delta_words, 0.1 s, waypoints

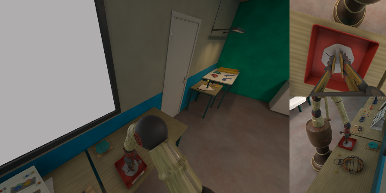R -101 900 384, 0 100 -1, -49 -1 -87, 13. Base. Camera 1770, 0 51 86, 100 0 0

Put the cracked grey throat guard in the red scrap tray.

R down 1 open 17 B501501500
